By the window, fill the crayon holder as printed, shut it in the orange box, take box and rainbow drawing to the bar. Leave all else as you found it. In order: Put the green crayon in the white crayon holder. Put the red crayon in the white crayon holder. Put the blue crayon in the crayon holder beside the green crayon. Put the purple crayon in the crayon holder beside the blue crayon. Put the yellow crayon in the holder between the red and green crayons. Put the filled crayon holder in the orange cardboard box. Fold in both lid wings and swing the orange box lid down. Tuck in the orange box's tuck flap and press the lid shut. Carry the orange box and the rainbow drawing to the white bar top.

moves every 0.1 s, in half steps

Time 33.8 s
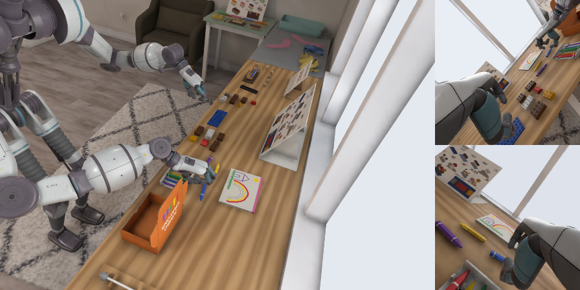C542 R508721436529596499594471485013t524535633i526582635m509554593e372675372 L495690553531595501425525561013t524465633i526418635m509445593e367685621

R506506494 L507492555502476496500
L504498528502486498500
hold
L500502500
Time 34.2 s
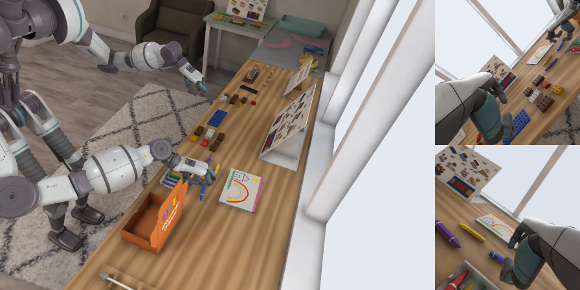C542 R508721436530595499594470485013t524535633i526582635m509554593e372675372 L495689559532595504420525554013t524465633i526418635m509445593e364687620

hold
R500502500500500502500
R504510498499500512500
R508520495500502524500
R510528493502504532500
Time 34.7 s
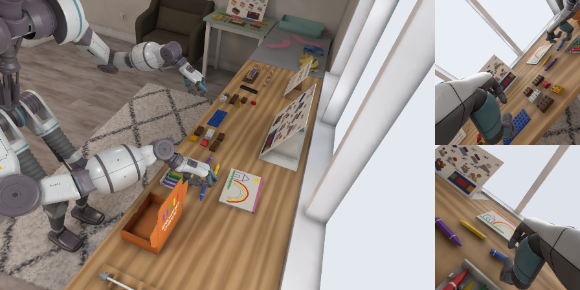C542 R508723435522598499596478484013t524535633i526582635m509554593e376673373 L495689559532594504420525554013t524465633i526418635m509445593e364687620

R508532493502504536500
R506530496500502530500
R504526496501500520500e529484514
R502524498501500510500
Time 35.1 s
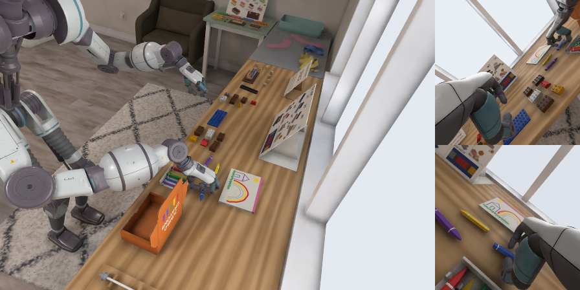C542 R509730434502600500598498482013t524535633i526582635m509554593e384670377 L495689559532595504420525554013t524465633i526418635m509445593e364687620

R500518498
R498514500
R498514500
Rt500503500i500498501
